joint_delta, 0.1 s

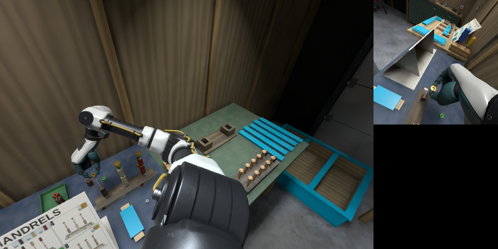R joints 17 50 93 86 -91 -35, 428 -379 1010, -20 16 -97, 65 76 0, 2, tips 15 35 124, 16 60 125, 7 44 66, -10 42 59, -21 41 54. Torso joints 446. Base. Head -79 40. Camera 8 -89 1559, 15 -75 -64, -98 -20 0

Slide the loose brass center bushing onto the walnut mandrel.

R496490492490504489498t500506499i501495499m500500500r500500500l501500500 B500500500 E501500
